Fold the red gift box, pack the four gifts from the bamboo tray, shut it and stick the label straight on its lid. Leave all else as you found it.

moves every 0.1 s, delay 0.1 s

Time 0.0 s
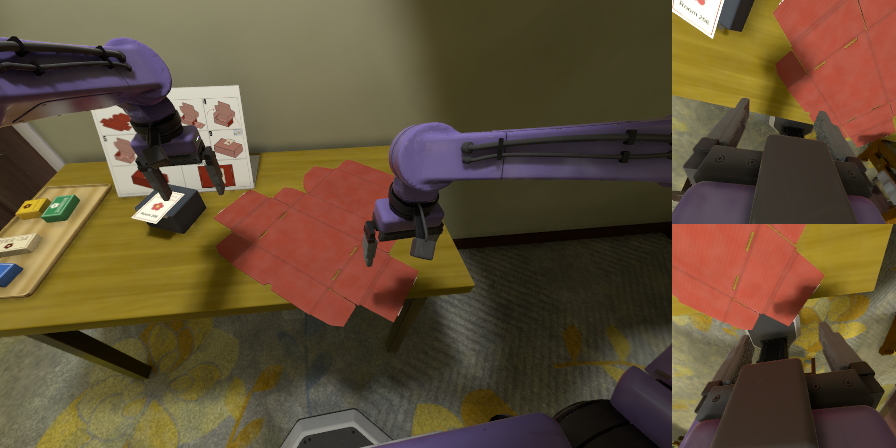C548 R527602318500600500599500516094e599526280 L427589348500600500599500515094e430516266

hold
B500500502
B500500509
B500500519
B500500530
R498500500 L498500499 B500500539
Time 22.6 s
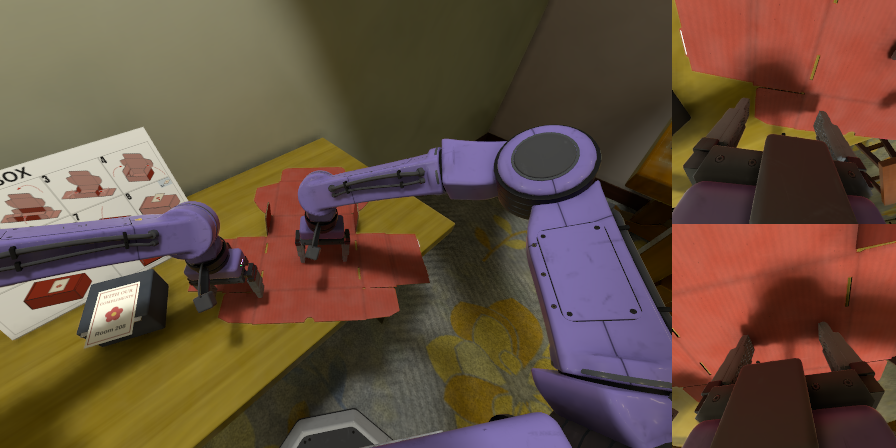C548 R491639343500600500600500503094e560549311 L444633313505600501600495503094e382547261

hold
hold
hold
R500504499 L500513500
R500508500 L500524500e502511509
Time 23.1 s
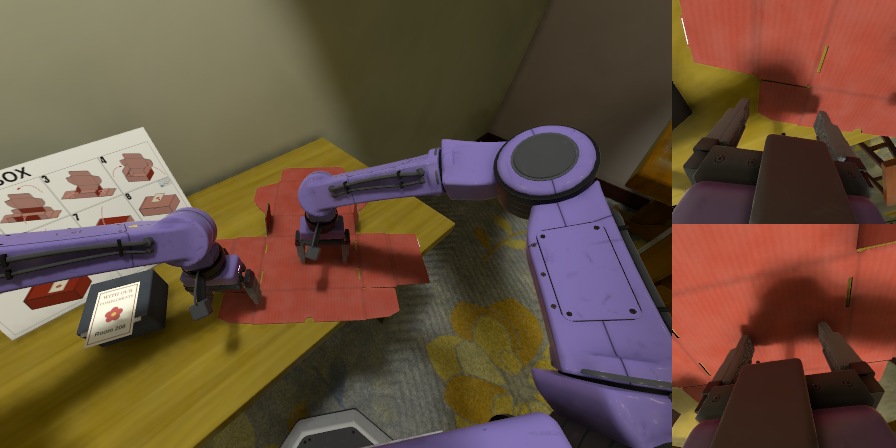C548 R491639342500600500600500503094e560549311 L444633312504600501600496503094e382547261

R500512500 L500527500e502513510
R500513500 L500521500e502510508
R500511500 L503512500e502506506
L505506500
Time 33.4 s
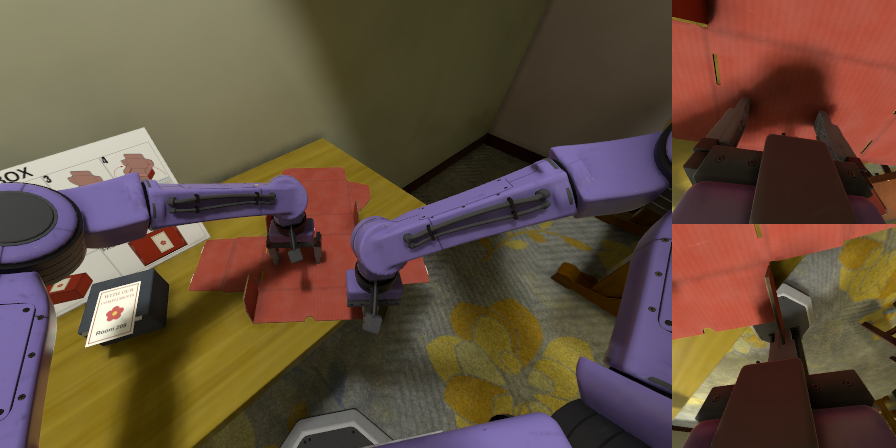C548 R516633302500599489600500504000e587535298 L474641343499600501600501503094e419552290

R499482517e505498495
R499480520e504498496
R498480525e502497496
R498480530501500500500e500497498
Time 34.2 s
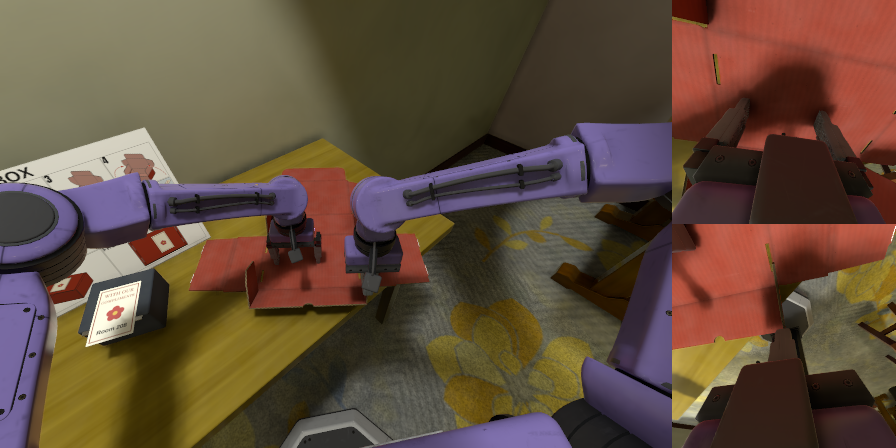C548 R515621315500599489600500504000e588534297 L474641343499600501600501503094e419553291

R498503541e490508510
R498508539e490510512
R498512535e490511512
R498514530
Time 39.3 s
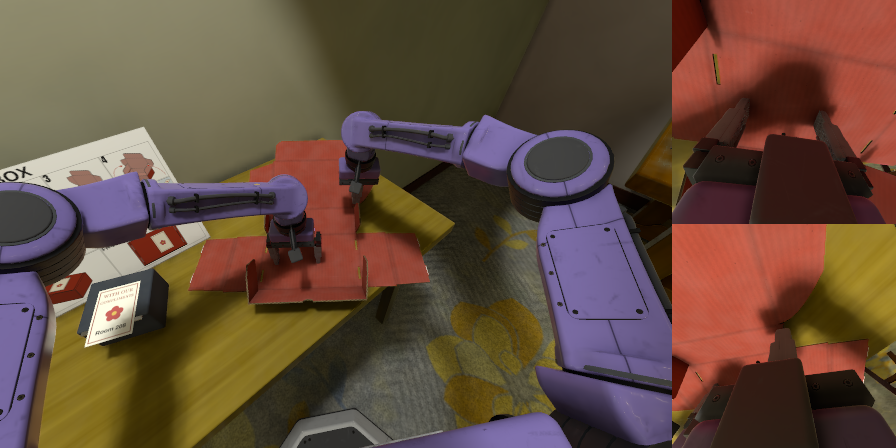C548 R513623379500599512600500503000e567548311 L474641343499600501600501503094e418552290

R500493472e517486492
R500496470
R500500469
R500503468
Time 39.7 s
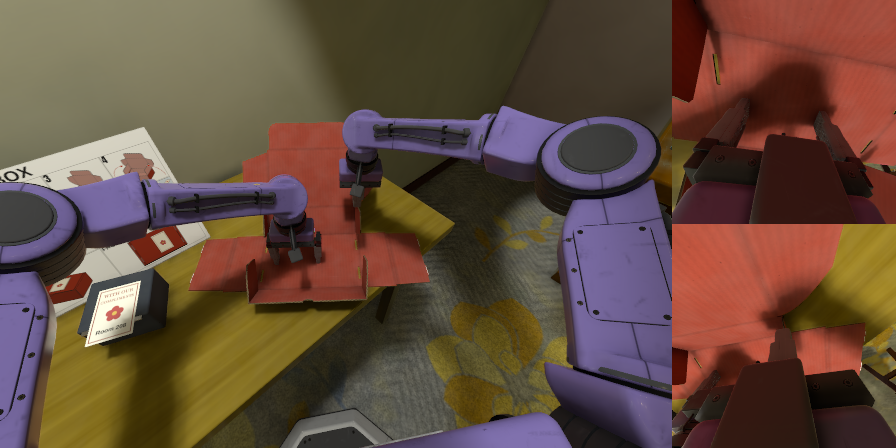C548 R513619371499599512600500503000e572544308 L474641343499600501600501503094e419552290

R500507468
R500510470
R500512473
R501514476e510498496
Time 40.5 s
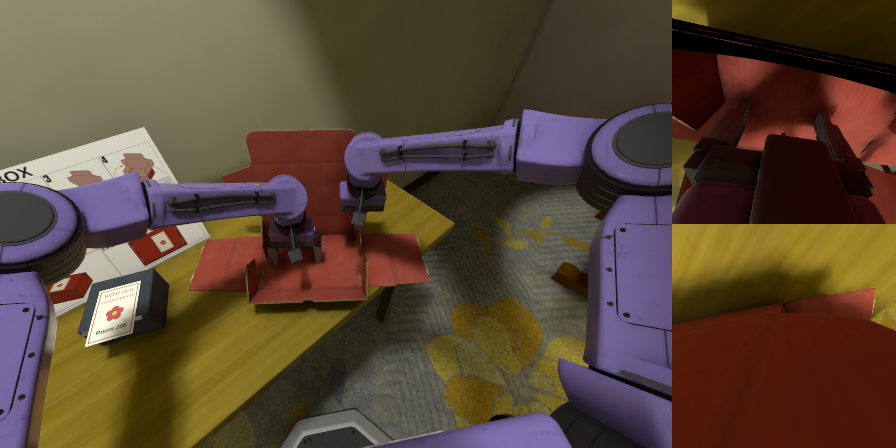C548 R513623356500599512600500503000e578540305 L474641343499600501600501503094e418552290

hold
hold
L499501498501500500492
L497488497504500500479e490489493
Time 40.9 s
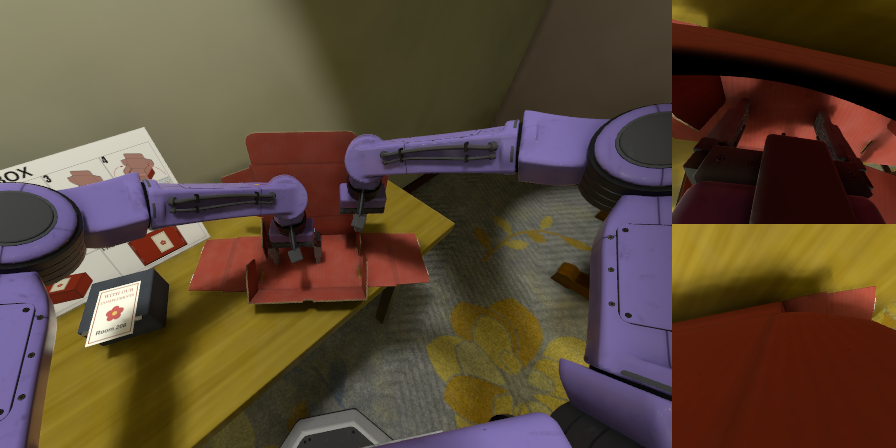C548 R513623355499599512600500503000e578540305 L474641343499600501600501503089e419552290

L496468495507500500500e484476486
L495447494510500500486e481464478
L493436490511500500500e479458472
L490436487512500500497e477458468
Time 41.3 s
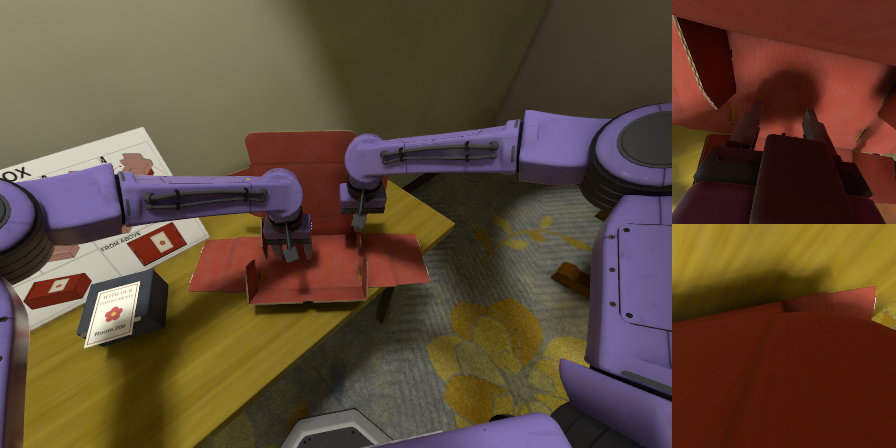C548 R513623355500599511600500503000e578539304 L473629340500600510600500503059e414543285

R500506499 L483445480514500500500e470461462
L475457473517500501500e463466455
L466471463520500501500e455472447
L460482457522500501500e451481442
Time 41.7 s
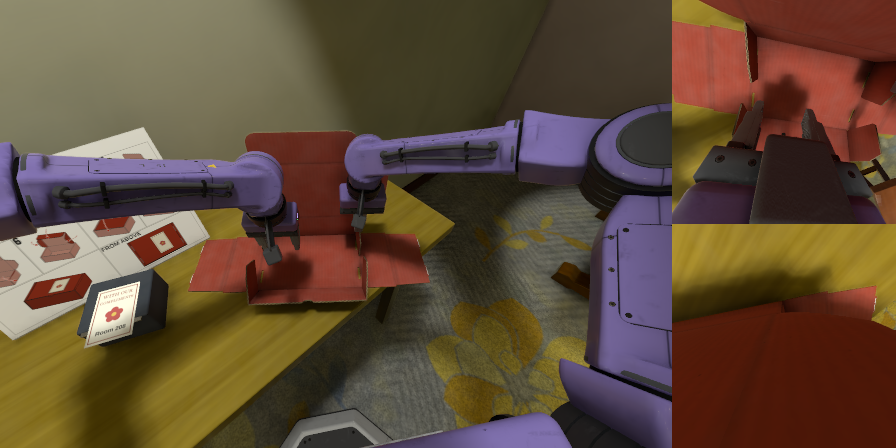C548 R513623355499599511600500503000e578539304 L466614333499596526600500503056e403532272

L459493456522500501500e451490443
L463504460520500500500
L473524473514501500500
L484542487
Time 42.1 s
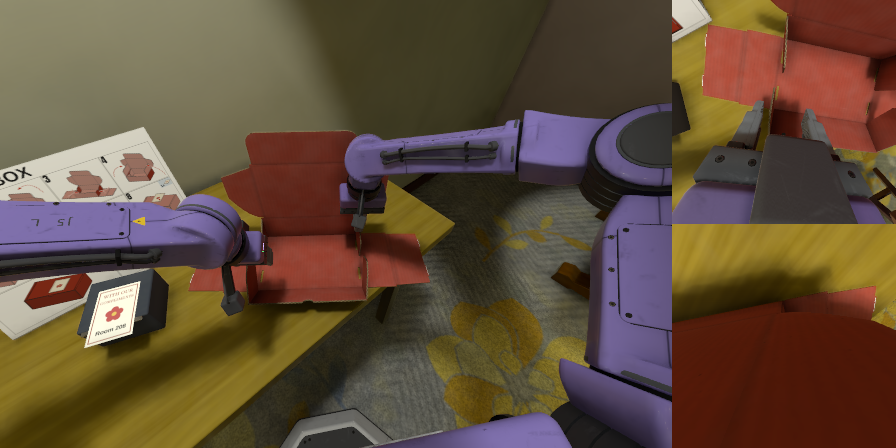C548 R513623355500599511600500503000e578540304 L455613321499588547600500503056e389531256

R500506499 L492558499e499522523
L497565506e506527535
L499562508e508529536
L500552508e508526530
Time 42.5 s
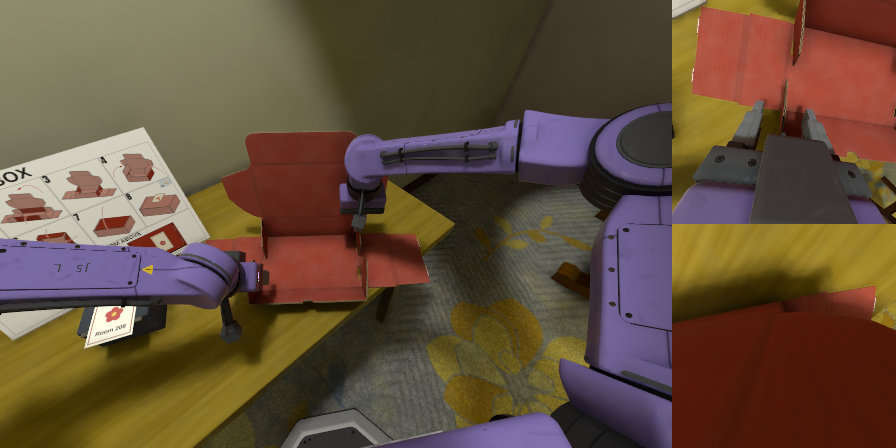C548 R513623354500599511600500503000e578539304 L453631322499587549600500502056e390538264

L500534512
L499517518
L499505526
L499500534
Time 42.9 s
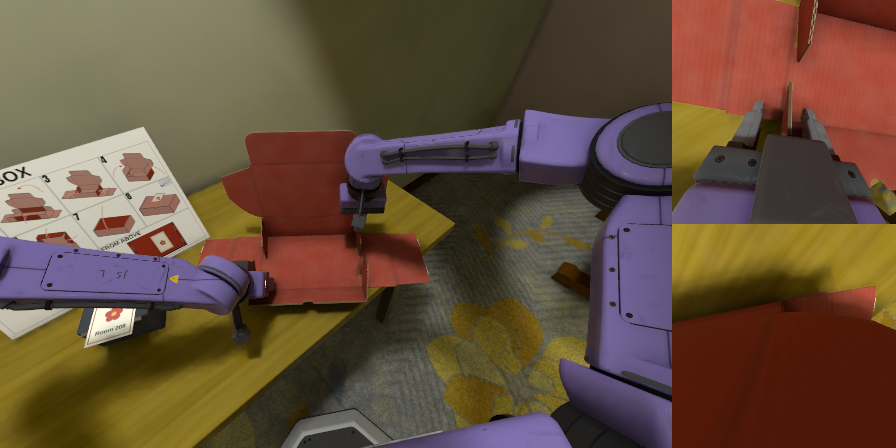C548 R513623355500599511600500503000e578539304 L453638326499587549600500502056e392542269

R500503502 L499498540
R500501504 L499499542500500500489
R500500505 L499499541e510507513
L499502538500499500474e509509513
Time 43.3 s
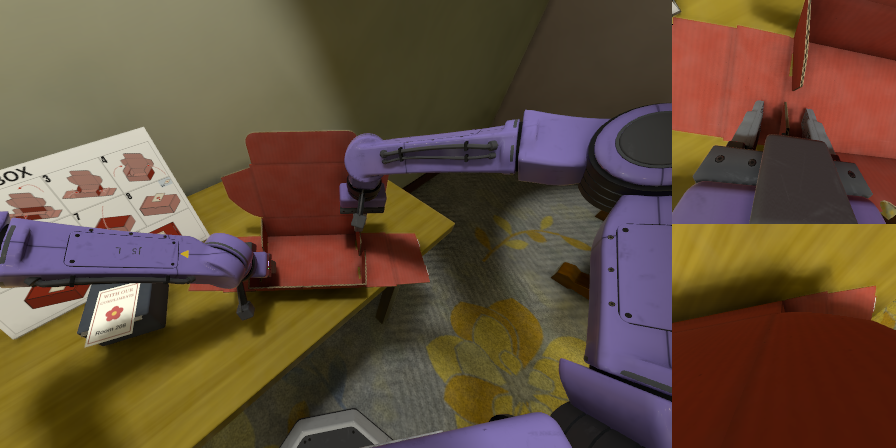C548 R513623355500599511600500503000e578540304 L452637338499587549600500502045e395542273

L500504532
R501502502 L500503525501500500500
R500502502 L500503516501500500500
hold
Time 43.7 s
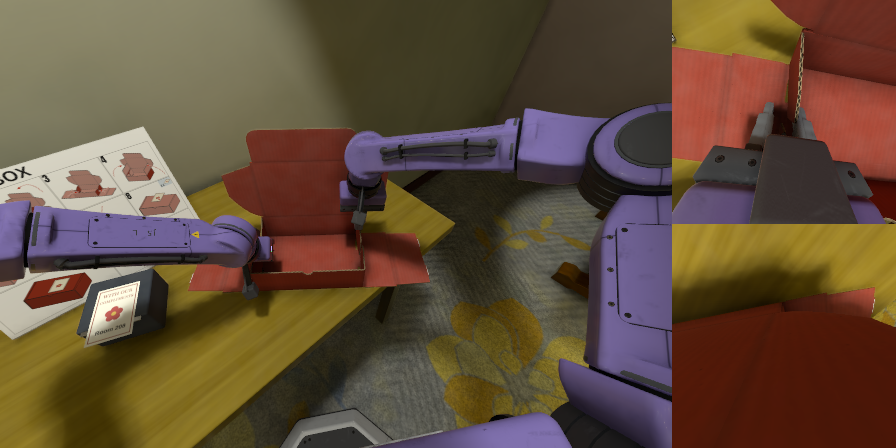C548 R513622355500599510600500503000e578540304 L452638345499587549600500503030e397544276

hold
L499501502500500500492
hold
hold
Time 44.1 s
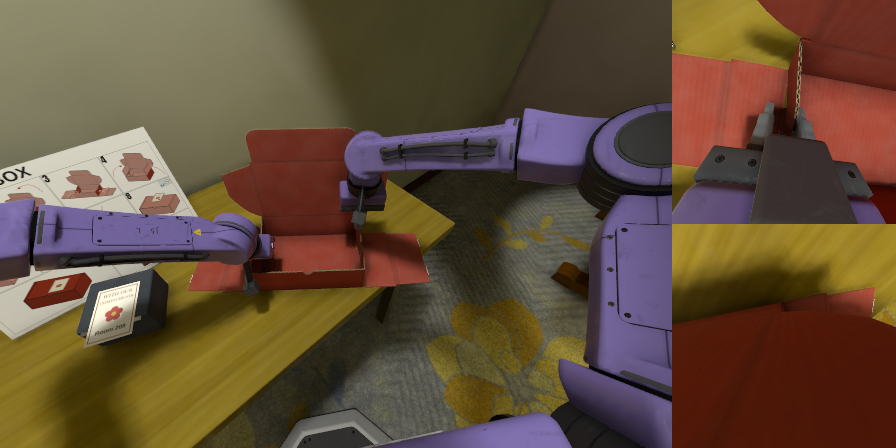C548 R513622356500599510600500503000e578540304 L452638346499587549600500502022e397545276

hold
L499501501500500500478
hold
hold
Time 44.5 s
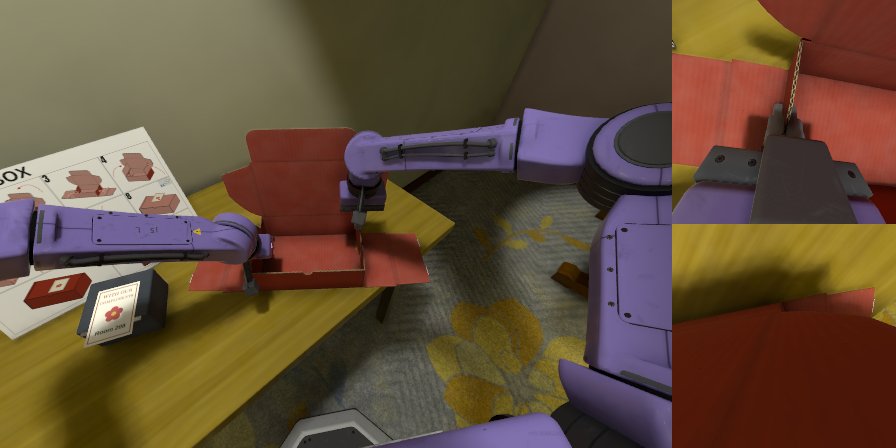C548 R513622355500599510600500503000e577540304 L452638346498587549600501503007e397544276

L500502501
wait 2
R502493501 L500503501
R506485499499500501500 L500504501
R519480491496500505500
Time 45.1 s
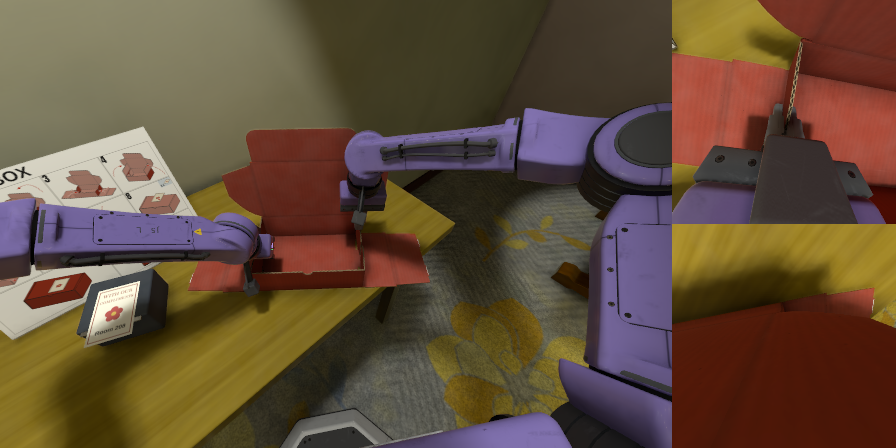C548 R513621355500599510600500503000e578539303 L452638346498587549600501503006e397544276

R534481482492499510500e551504481 L500505501
R548488476491499514500e568514474
R556493476491499516500e575523467
R560498479493499517500
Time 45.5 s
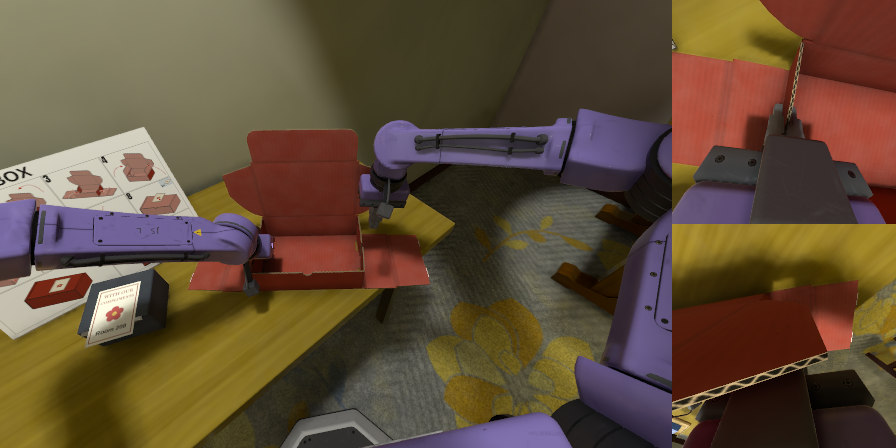C548 R525616350488599503599512503000e595541297 L452638346498587550600501502006e397545276

R561500483496499517500
R562502486498500518500
R562505488499500518500 L500506501500500499500
R558510490499500517500 L499505501500500496500
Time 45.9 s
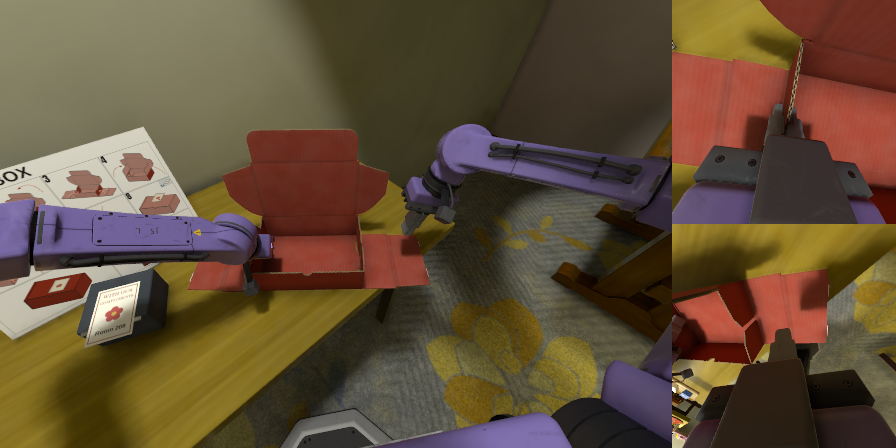C548 R544616345470595500595530503000e616552283 L452638347499587550600500502006e397545276

R552518492499500516500 L499505501500500492500
R539531495499499513500 L499505501500500489500
R527542498499500511500 L499505501500500487500
R517546500499500508500 L499505501500500486500
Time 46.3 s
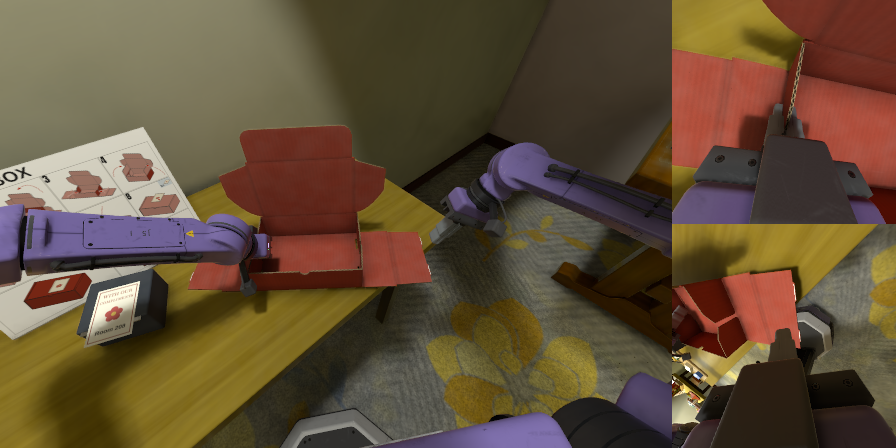C548 R558623343455589499589545503000e625565272 L452638347506586550600492503006e393546274

R511542500499500506500 L499505501500500486500
R507528501
R503516501500500502500
R501506501
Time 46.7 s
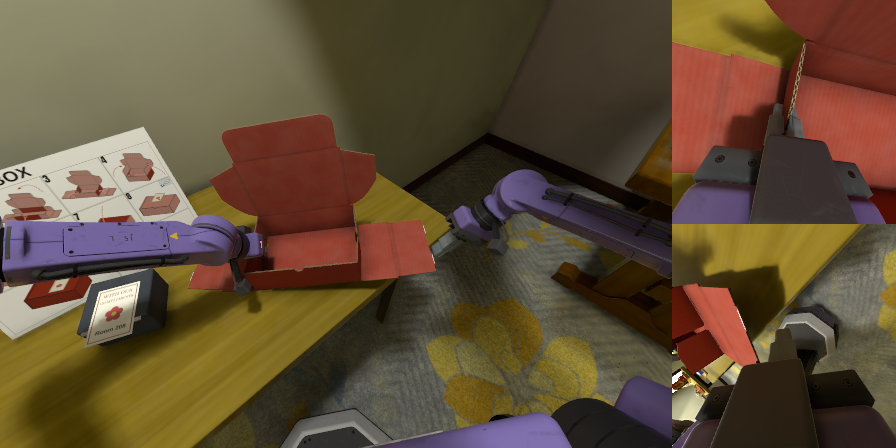C548 R561633342450587498587550503000e626568271 L452638347515585550598481503006e389549271

hold
hold
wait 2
L500505500
hold
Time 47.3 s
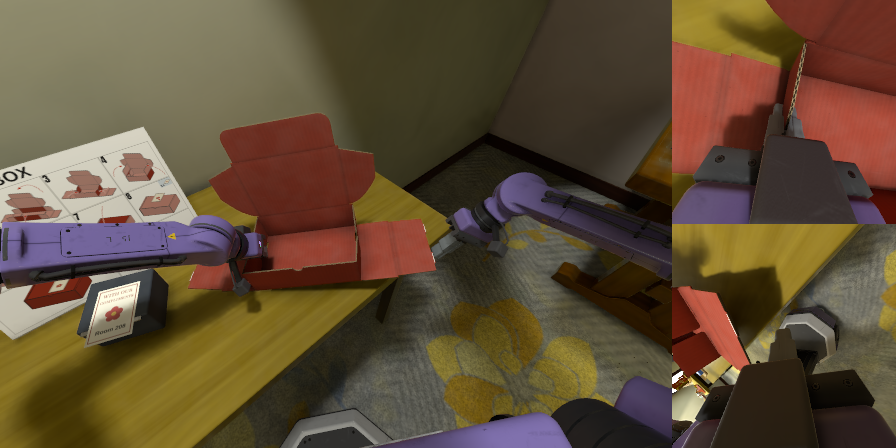C548 R561634342450587498587550503000e626568271 L451638347515585550598481503006e389549271

R500501502
hold
hold
hold
R481504500500500504500
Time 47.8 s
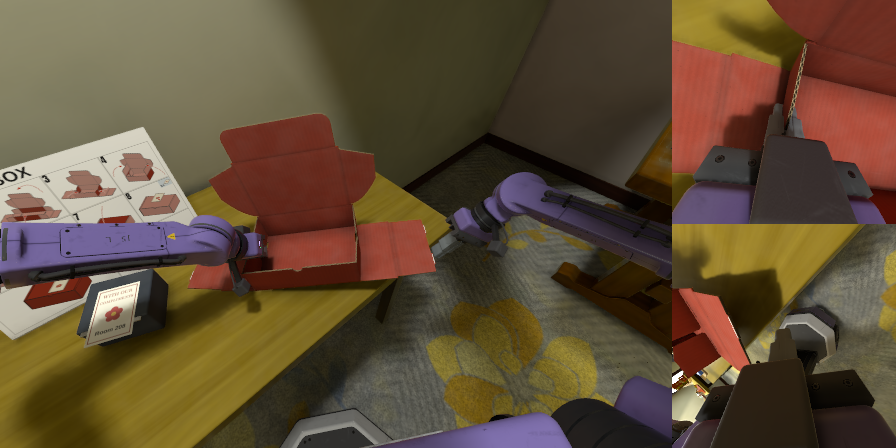C548 R561634343450587498587550503000e626568271 L451638346515585550598481503006e389549271

R463505499500500508500
R454497499499500510500e492494516
R456483499499500508500e493493513
R464467500e495491508
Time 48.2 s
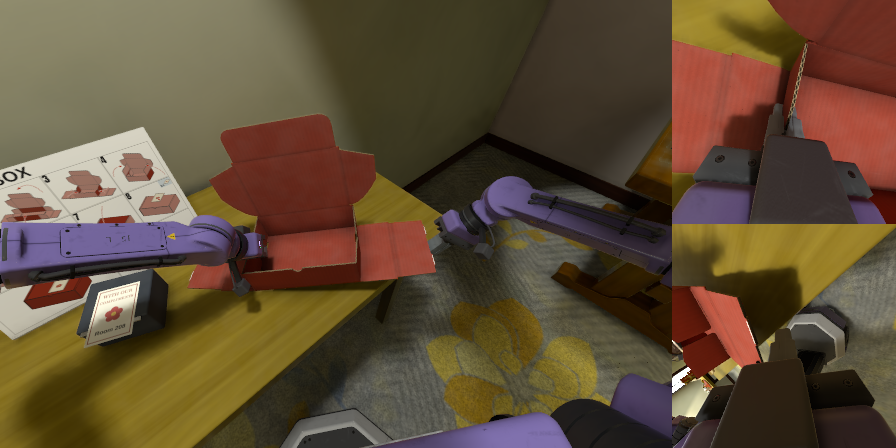C548 R550634342443582498582557503000e624566275 L451638346515585550598481503006e389549271

R469455500500500503500e496489505
R470449500
R468451500500500501515
R465471501501501500500 L501505500500500505500
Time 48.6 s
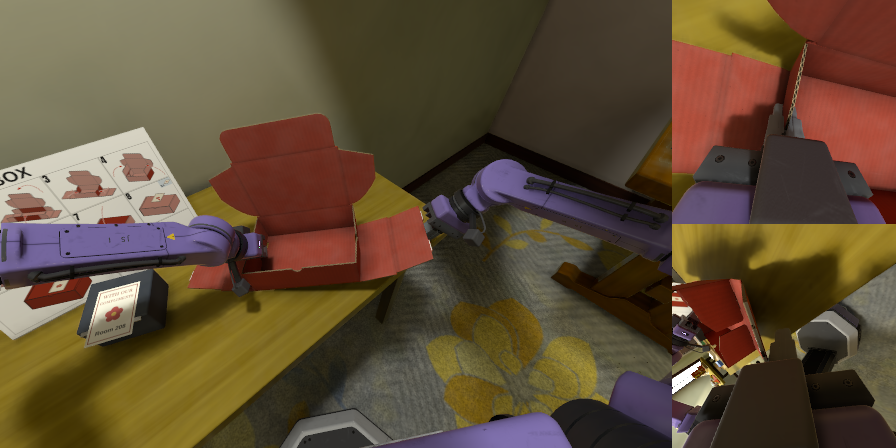C548 R541620342441581498581559502012e622562277 L451638346516585550598480502006e388549271

R464495502502501500528 L501505500499500511500
R468516503504503498500 L502506500499500516500e524491517
R473525504506504496512 L502506500499500518500e527490518
R474519505508505492500 L502505501499500514500
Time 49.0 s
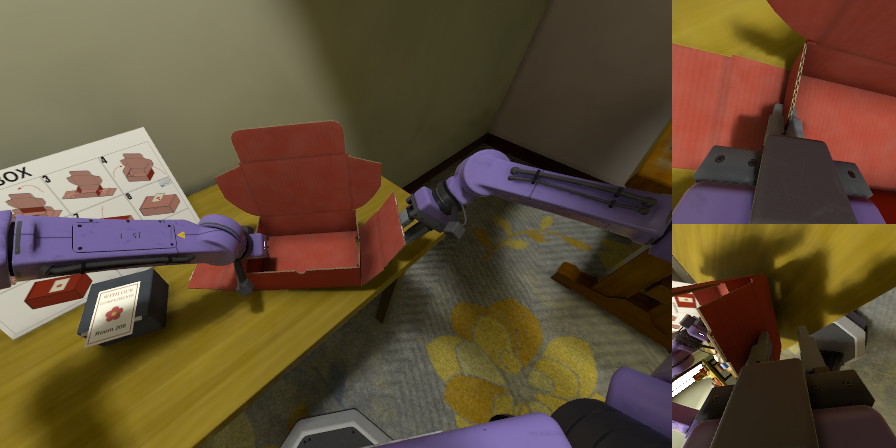C548 R530620343443582502582557502052e618558282 L452638347505586550600493503006e393546274

R472507506510506488503 L501505501
R469497506510505486500
R467494506510505485505
R466497507511505486500e460463522
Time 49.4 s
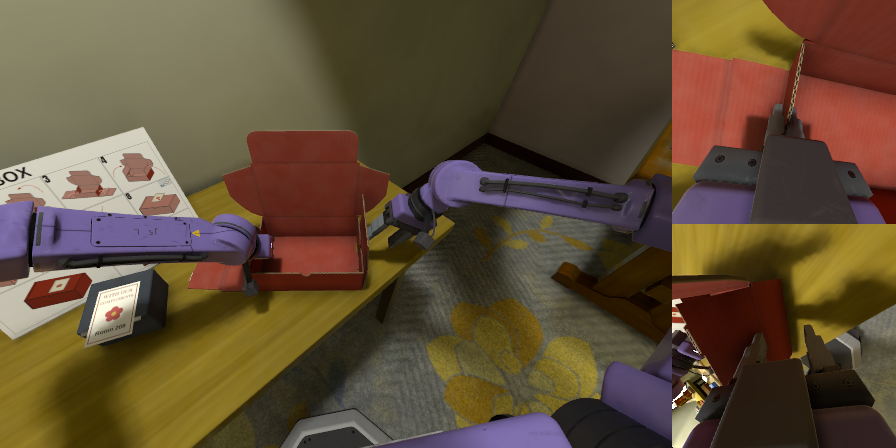C548 R522621344455588513589545503059e611549288 L452638347499587550600500502006e397545276

R465501508513505487504e455463521
R466508508516506488500e452464519
R471515507518507488500e448465516
R481522507518506487500e447469514
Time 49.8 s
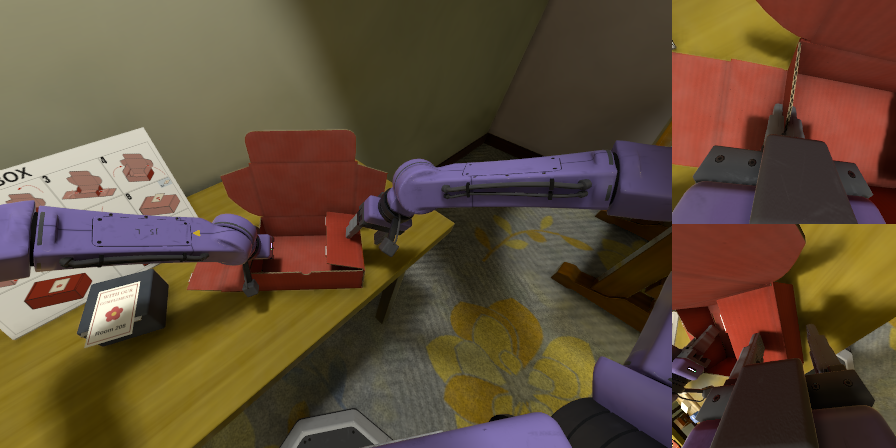C548 R513623347468590529595532503063e597538294 L452638347498587550600500503007e397545276

R491526507517505486494
R499527506513503482500
R504526506509501479489
R507526504505500476500
